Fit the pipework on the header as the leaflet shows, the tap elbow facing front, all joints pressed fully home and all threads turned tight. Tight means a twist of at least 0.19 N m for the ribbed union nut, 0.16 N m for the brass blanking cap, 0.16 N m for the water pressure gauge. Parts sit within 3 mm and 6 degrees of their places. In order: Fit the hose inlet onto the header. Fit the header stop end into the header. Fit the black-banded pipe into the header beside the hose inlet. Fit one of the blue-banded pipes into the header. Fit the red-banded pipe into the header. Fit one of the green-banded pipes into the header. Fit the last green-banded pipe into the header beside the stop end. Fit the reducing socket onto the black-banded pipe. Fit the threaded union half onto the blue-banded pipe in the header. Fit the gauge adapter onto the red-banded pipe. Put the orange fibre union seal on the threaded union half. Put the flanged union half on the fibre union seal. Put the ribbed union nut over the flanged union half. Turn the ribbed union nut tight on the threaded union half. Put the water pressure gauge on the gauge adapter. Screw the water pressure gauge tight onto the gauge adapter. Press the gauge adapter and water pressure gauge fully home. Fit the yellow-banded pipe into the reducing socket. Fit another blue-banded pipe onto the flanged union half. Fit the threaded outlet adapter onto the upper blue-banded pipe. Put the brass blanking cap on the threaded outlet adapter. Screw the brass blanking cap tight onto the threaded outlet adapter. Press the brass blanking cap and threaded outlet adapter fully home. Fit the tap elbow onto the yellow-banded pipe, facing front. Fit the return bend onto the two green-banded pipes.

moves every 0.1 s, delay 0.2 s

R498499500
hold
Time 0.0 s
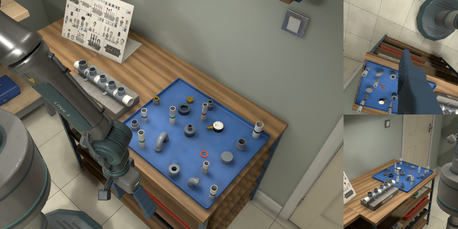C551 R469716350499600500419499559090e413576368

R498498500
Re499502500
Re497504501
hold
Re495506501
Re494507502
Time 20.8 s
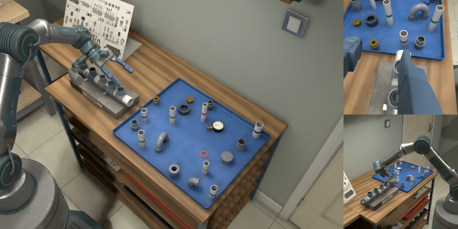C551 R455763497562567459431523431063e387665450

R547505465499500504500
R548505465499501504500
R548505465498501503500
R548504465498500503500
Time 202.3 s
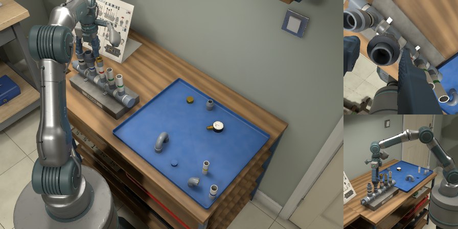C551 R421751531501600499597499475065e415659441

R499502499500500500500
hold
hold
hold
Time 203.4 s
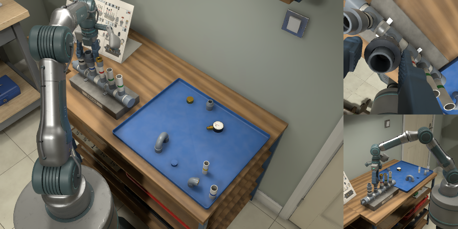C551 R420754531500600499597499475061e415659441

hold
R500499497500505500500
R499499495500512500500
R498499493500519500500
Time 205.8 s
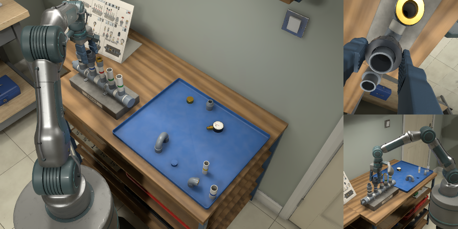C551 R409754528501600499445499417054e411657439

R496498503501528500500
R496498504500528500500
R496499504500527501500
R497499505500527501500
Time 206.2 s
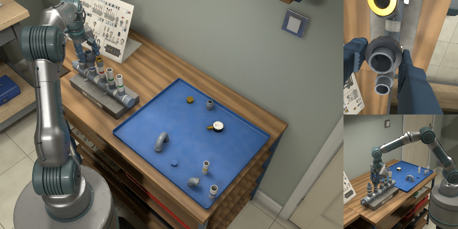C551 R408754529501600499420500440054e410657440

R498499505501528500500
R498498505501528500500
R499498505500528500500
R500499505500527500500
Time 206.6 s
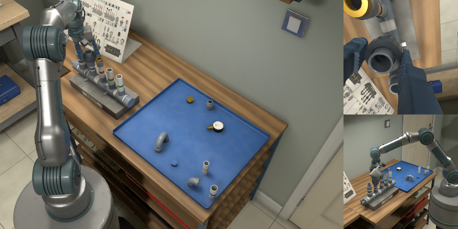C551 R406754532501600499402501480054e410659442

R500499506500527500500
R501499505501527500500
R502498505501528500500
R502499504501528500500
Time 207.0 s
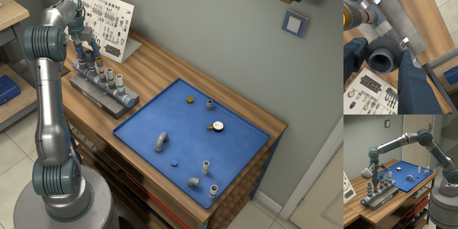C551 R406754534500600499401501513054e410661444

R503499505500528500500
R503499505500527500500
R504498504500527500500
R504498503501528500500
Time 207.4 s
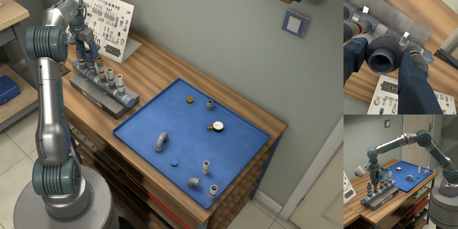C551 R407754537500600499416501554054e410663446

R505498503501528500500
R506499503501528500500
R506499502500527500500
R506499501500527500500
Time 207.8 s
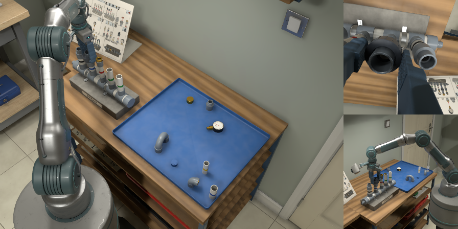C551 R409754539500600499443500582054e411664447

R506499501500528499500
R507498501500528499500
R507498500500527500500
R507498499501527500500
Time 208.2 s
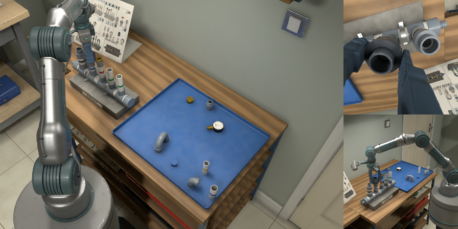C551 R412754540501600499479501598054e412665448

R507499498501528500500
R506499497500528500500
R506499497500528500500
R506499497500527499500
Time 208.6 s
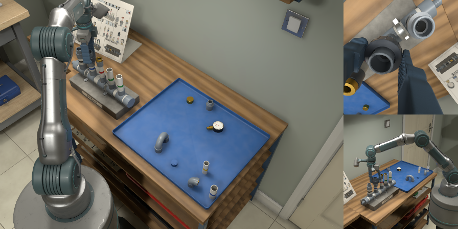C551 R414754540500600500518500598054e413665448

R507498496500527499500
R506498495500527500500
R506498494500528500500
R505499494500528500500
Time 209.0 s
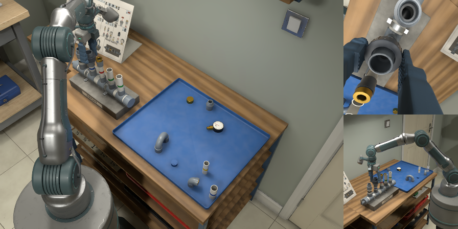C551 R417754539500600500554500584054e414664447

R504499494500528500500
R504499493500527500500
R504498493500527500500
R503498493500528500500
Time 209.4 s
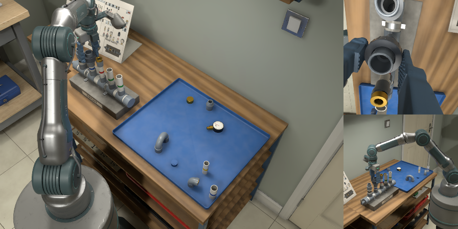C551 R419755537500600500582500557054e415663446

R502499493500527500500
R502499493500522500500
R501499494499516500500
R501498496499509500500
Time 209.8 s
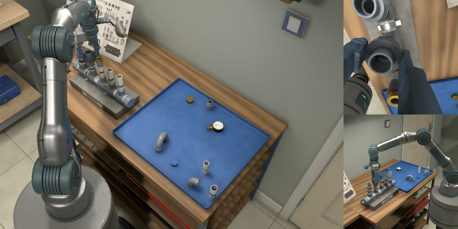C551 R420755535500600500597500524054e415661444

R500498498
hold
hold
R500498499501500500509
R501496499501500500511
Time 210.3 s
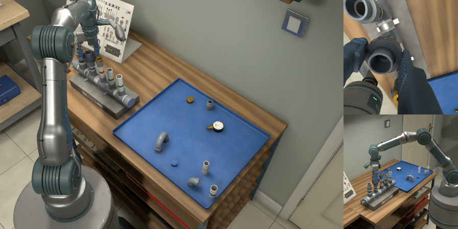C551 R420754534500600499599500517054e415661444

R502488499
R503479499
R502475499
R501478499500498500500
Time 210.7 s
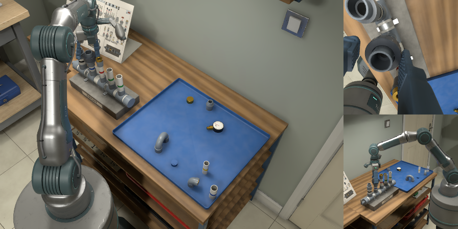C551 R420751535500600500599500516065e416660443

R499487501500492500500
R499495503499484500500
R497499506500473500500
R496499508500463500500
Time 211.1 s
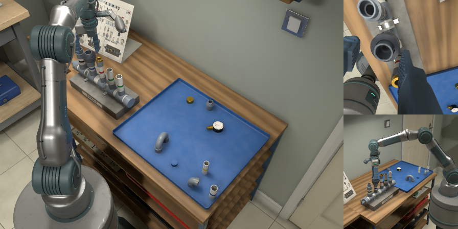C551 R420745535500600500596500527065e415660443

R493498509501452500500
R490498509500445500500
R487499507500441500500
R485499505501440500500
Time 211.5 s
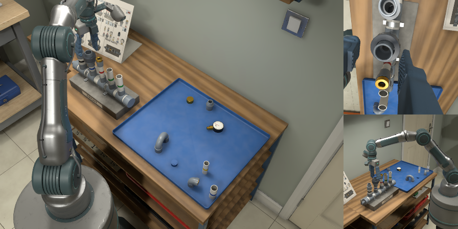C551 R418745539500600499562500578065e414663446

R485499501501440500500
R485498498501441500500
R485498495500441501500
R485498493500440501500
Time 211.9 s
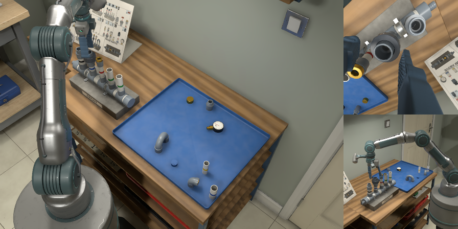C551 R412745541501600499484501599065e412664447

R487499490500440501500
R490498487501440500500
R493498484500441500500
R495498483500441500500
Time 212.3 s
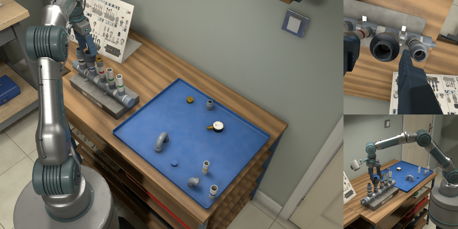C551 R407745538501600499416501554065e410661444

R498499483499440501500
R501498483500440501500
R505498484500440500500
R508498484500441500500
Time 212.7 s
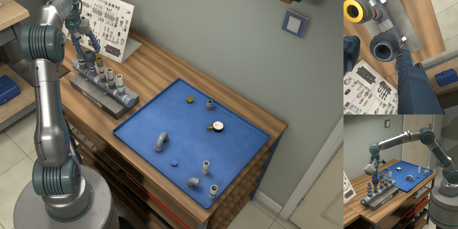C551 R406745531500600500403500474065e410657439

R511499487499441500500
R513499489499440500500
R514498492500440499500
R515498494500440499500
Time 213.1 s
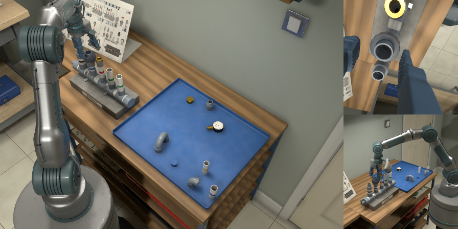C551 R409745527500600500445500416065e411655436

R516498498500441499500
R516499502500441499500
R515499506500440499500
R513499507500441499500
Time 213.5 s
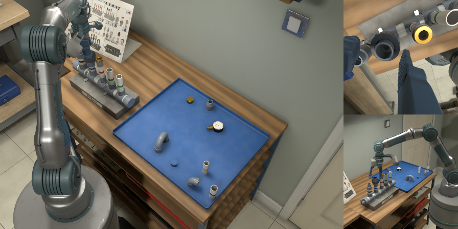C551 R416745526500600500535500406065e414654435

R510499508500448499500
R507498508500456500500
R504498506500466500500
R503500505500476500500
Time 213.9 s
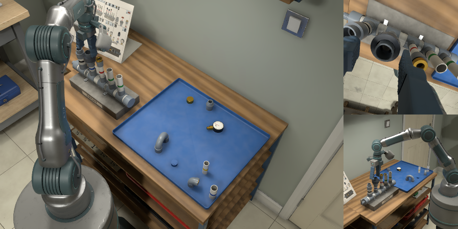C551 R420745530500600499589499454065e415656438

R501506502501487499500
R501514500
R500518498
R500517498500501500497
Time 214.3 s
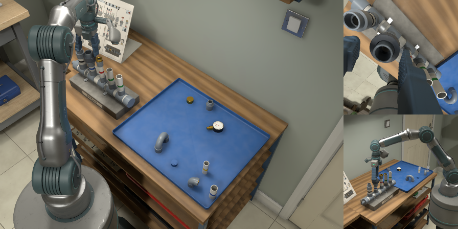C551 R420748531501600499597499476065e415658440

R499512499
R499507499
R499502499
hold
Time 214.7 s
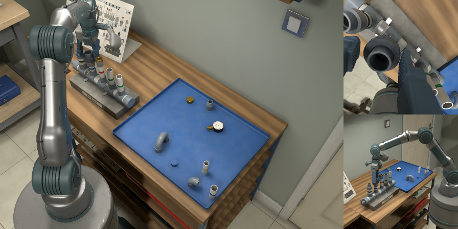C551 R420754531501600499597499475062e415659442

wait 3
R499498498
R498498499500500500492
hold
R500498499
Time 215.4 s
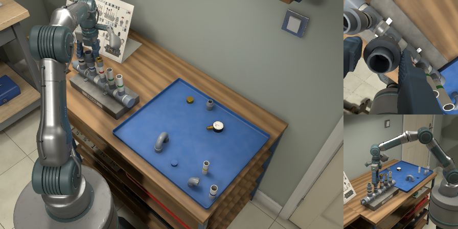C551 R420754531501600499597499475062e415659442

hold
R500498498501501501500
R499498497501505501500
R499498495500511500500
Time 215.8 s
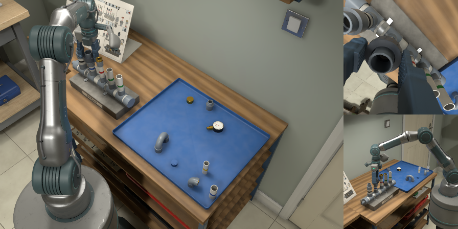C551 R420754532501600499597499475055e415659442

R498498494500519500500
R497498493500525500500
R497498493500527500500
R496498493500528500500
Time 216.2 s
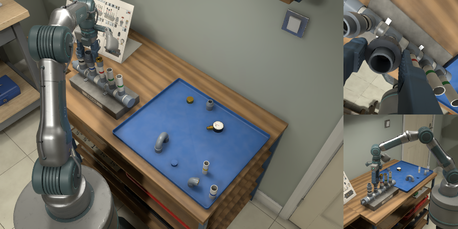C551 R419754530500600500590500457055e415658440

R495499494500528500500
R495498494500528500500
R495498495500527501500
R494499495500527501500
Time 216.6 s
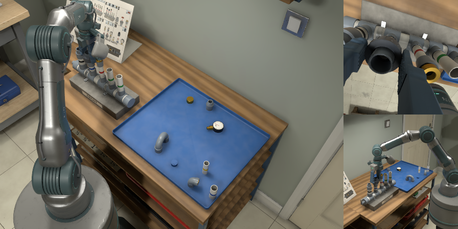C551 R417754528501600500567499426055e414657438

R494499496500528501500
R493498496500528500500
R494499497500528500500
R493499497500527500500
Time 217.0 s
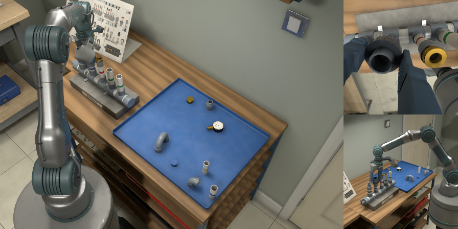C551 R415754527500600500534500406055e413656438

R494499498500527501500
R493499499500527501500
R493499500500528500500
R493499500500528500500
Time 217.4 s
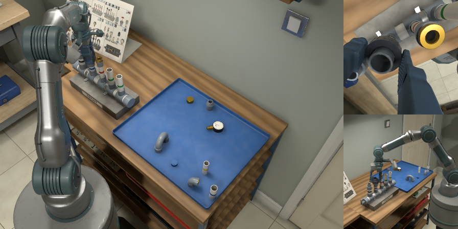C551 R413754526500600500496500400055e412656437

R494499501500528500500
R494499501500527501500
R494499502500527501500
R495499502500528500500
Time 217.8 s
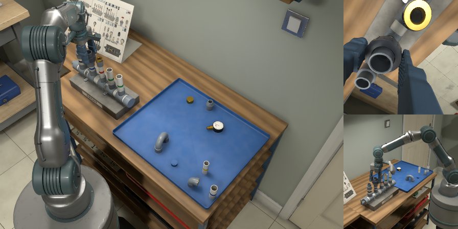C551 R410754527501600499462500407055e411656438

R495499503500528500500
R496499504500528500500
R496499504500527501500
R497499504500527500500
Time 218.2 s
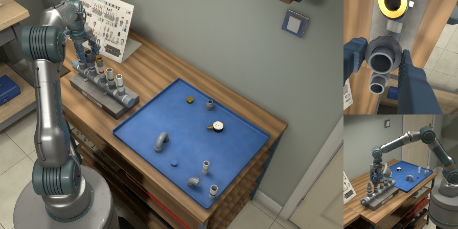C551 R408754529501600499426500432055e410658440

R497499504500528500500
R497499505501528500500
R498499505501528501500
R499499505501527500500
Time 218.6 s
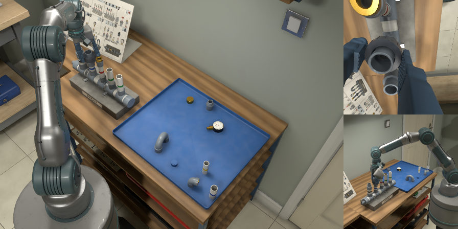C551 R407754531501600499406500466055e410659442

R500499505500527500500
R500499505500527500500
R501499505500528501500
R502499506501528500500
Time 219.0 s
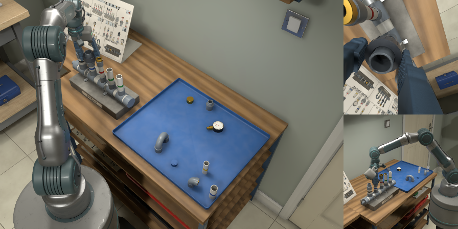C551 R406754534501600499400501503055e410661444

R503499505501528500500
R503499505500528500500
R503499504500528500500
R504499504500527500500
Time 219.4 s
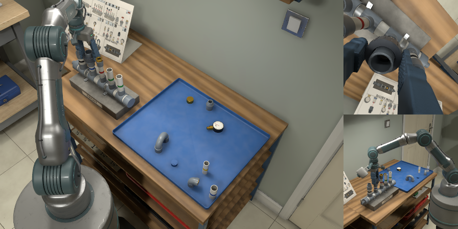C551 R407754536500600499409501542055e410663446

R504499503501527500500
R505499503501528500500
R506499503500528500500
R506499502500528500500
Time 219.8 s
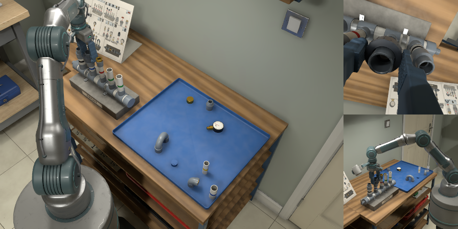C551 R408754538500600499432501573055e411664447

R506499502500527500500
R506498501501527500500
R507498501500527499500
R507498499500528499500
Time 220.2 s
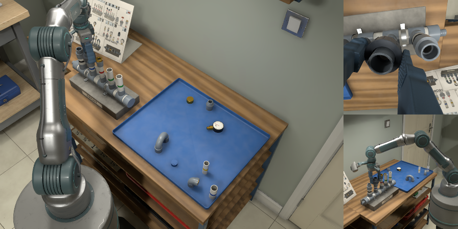C551 R411754540500600499465501594054e412665448

R506499499500528500500
R506499498500528500500
R507499498500527500500
R507498497500527500500
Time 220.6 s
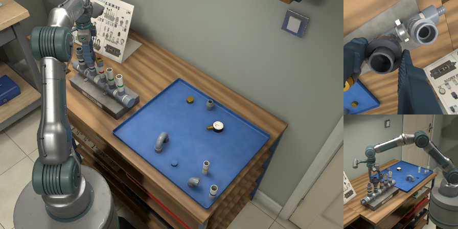C551 R413754540500600499503501600054e413665449

R507498496500528500500
R506498495500528499500
R505499495500528499500
R505499495500527500500
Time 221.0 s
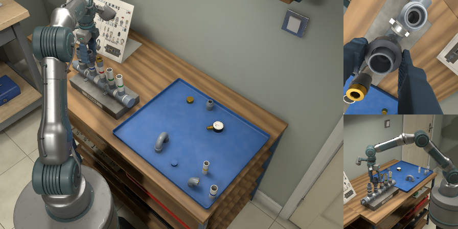C551 R416754539499600499541501591054e414664448

R505499494500527500500
R505499494500528500500
R504499493500528500500
R504499493500528500500
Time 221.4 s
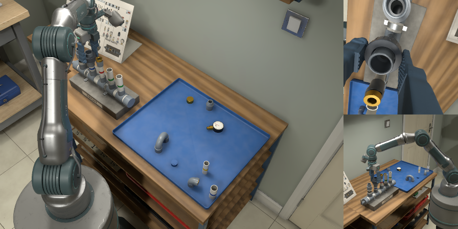C551 R418755538500600500572500569054e415663446

R503498492500527500500
R503498493500526500500
R502499493499522500500
R501499495499517500500
